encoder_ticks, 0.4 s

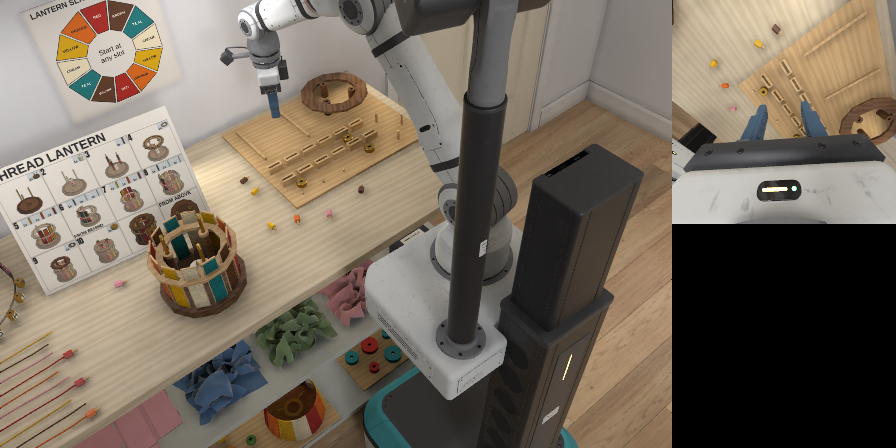R joints -11 33 87 0 61 -54, 638 112 216, -1 1 -100, 90 -44 -1, 47. Torso joints 505. Base. Camera -519 619 1092, 61 -33 -72, -56 -83 -9
1925,2424,3034,2053,2737,1438,47,505,0,0,2048

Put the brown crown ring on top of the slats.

2030,2476,2964,2046,2752,1345,47,505,0,0,2048
